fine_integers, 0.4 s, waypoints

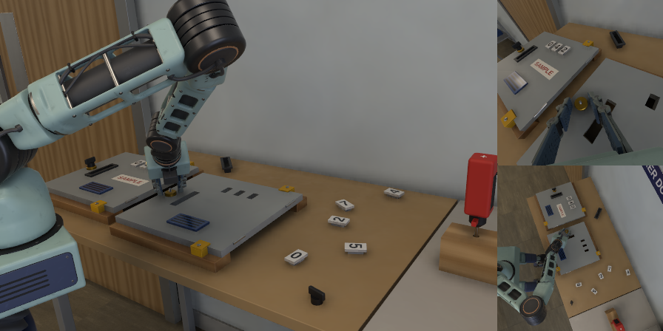R 429 288 65, 26 65 -71, 93 -36 1, 40. Base. Camera -40 -797 533, 52 78 -34, 82 -57 -7
42898,28811,6515,-21189,-14501,-8788,3966,0,0,0

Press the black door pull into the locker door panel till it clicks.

44872,29938,8608,-21192,-14475,-8734,3967,0,-2,-1
